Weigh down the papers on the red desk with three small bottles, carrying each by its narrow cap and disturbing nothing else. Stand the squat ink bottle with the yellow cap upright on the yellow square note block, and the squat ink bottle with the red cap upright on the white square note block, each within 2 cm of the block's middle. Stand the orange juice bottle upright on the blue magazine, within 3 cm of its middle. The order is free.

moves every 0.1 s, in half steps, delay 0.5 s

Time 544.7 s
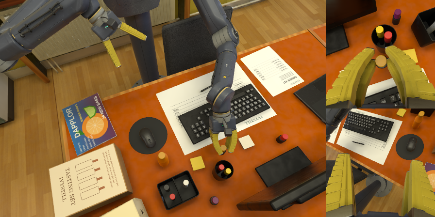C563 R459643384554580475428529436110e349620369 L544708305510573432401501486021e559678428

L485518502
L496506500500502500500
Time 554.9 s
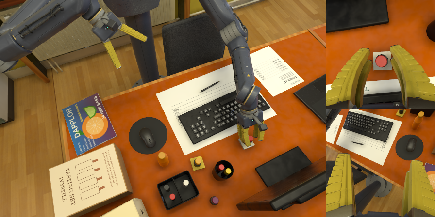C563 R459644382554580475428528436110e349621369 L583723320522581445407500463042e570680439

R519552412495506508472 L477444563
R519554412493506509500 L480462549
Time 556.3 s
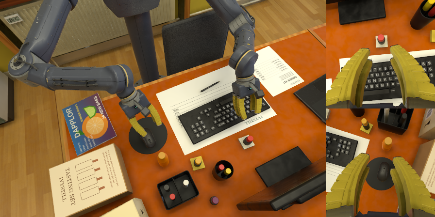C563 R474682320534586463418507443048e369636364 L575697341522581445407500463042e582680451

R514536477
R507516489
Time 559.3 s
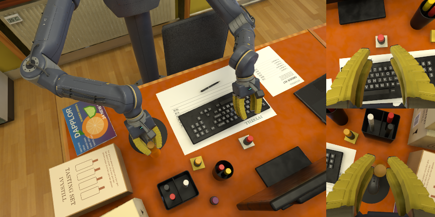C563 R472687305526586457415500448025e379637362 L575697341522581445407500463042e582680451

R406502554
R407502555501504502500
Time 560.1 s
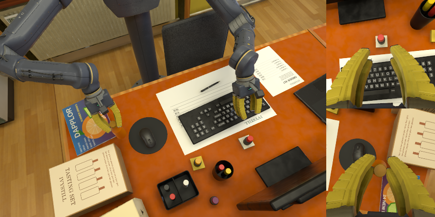C563 R432686328523586455411500454025e338636376 L575697341522581445407500463042e582680451

R408508553503504501500
R410516552500504500500
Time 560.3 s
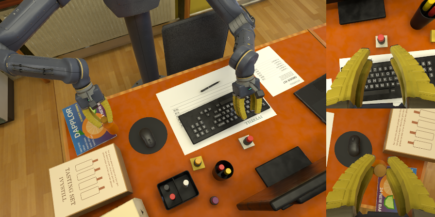C563 R422686333523586455411500455025e328634382 L575697341522581445407500463042e582680451

R412524552500504500500
R421536547501504502500
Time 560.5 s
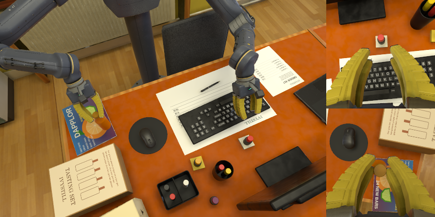C563 R412686339522586454410500457025e319632390 L575697341522581445407500463042e582680451

R435544539
R455540527
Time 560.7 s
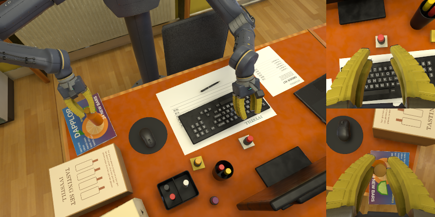C563 R402686345521587455409500458025e311631399 L575697341522581445407500463042e582680451

R473530516
R488516507
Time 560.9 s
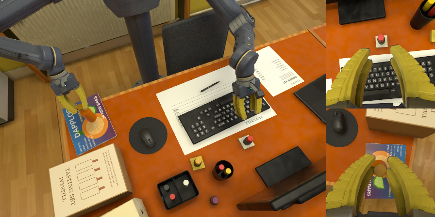C563 R393689350521586454409500459025e303629408 L575697341522581445407500463042e582680451

R495506503
hold
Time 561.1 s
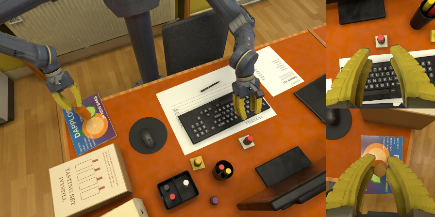C563 R384693355520586454408500461025e297626418 L575697341522581445407500463042e582680451

hold
R506508490
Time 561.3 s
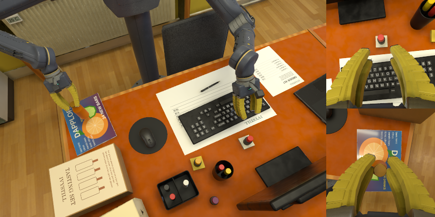C563 R380697358520587454408500460025e295625423 L575697341522581445407500463042e582680451

R509518480
R509530476
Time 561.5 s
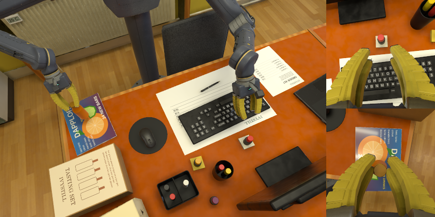C563 R379699358519587454408500460025e294625424 L575697341522581445407500463042e582680451

R508536479
R506532487
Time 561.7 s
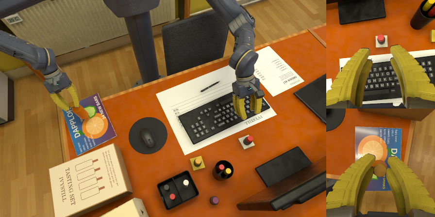C563 R379699358519587454408500461025e294625424 L575697341522581445407500463042e582680451

R502522496
R500510500
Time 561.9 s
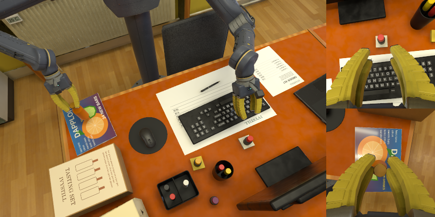C563 R380700357519587454408500460025e294625423 L575697341522581445407500463042e582680451

R500506500499500498522
hold
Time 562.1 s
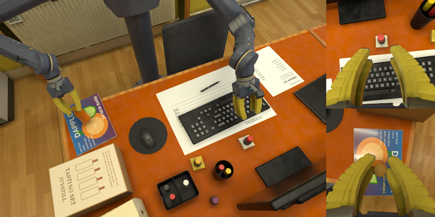C563 R381703354519587454408500461025e296627421 L575697341522581445407500463042e582680451

hold
hold
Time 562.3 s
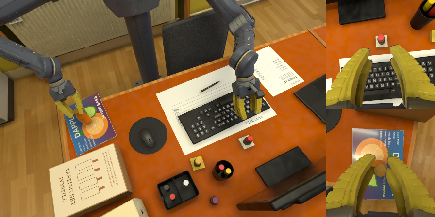C563 R381707353519587454408500461025e297629419 L575697341522581445407500463042e582680451

hold
hold
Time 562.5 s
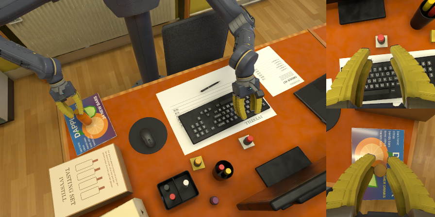C563 R381708353519587454408500461025e297629418 L575697341522581445407500463042e582680451

hold
hold
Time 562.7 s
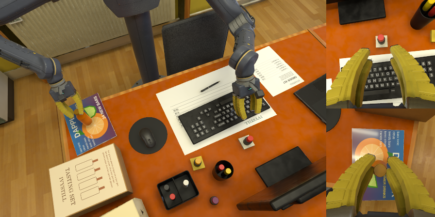C563 R381708353520586454408500461025e297629419 L575697341522581445407500463042e582680451

hold
hold
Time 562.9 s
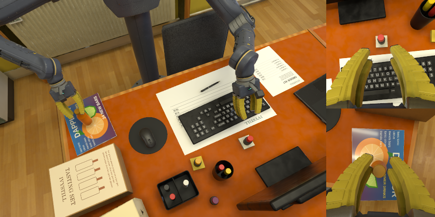C563 R381708353520586454408500461040e297629419 L575697341522581445407500463042e582680451

R499488503
R499474505
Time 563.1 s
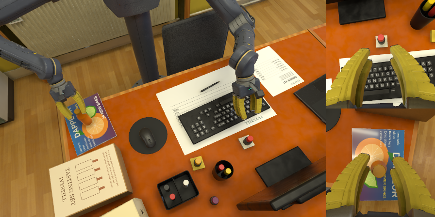C563 R381708353520586454408500461048e297629419 L575697341522581445407500463042e582680451

R496454509
R494438513
R490426522
R487422529
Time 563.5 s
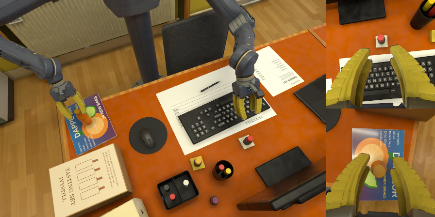C563 R381708353520586454408500461048e297629419 L575697341522581445407500463042e582680451

R486428532
R490438529
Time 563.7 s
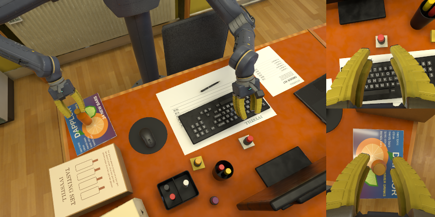C563 R381704354520586454408500461048e296628420 L575697341522581445407500463042e582680451

R492454521
R495470515
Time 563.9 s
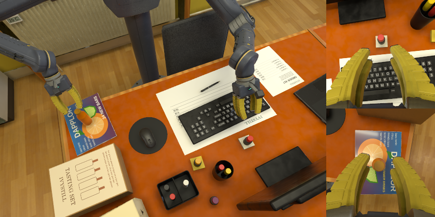C563 R380697356520586454408500461048e295626422 L575697341522581445407500463042e582680451

R497486507
hold
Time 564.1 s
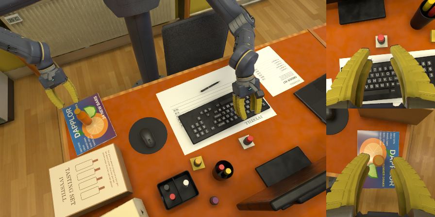C563 R379688359520586453408500461048e293622426 L575697341522581445407500463042e582680451

hold
hold
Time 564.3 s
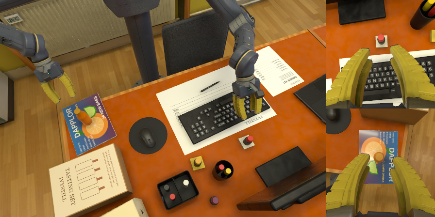C563 R378682362520586454408500461048e291620430 L575697341522581445407500463042e582680451

hold
hold
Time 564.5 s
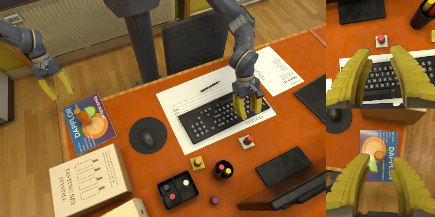C563 R377679364520586454408500461048e290618432 L575697341522581445407500463042e582680451

hold
hold
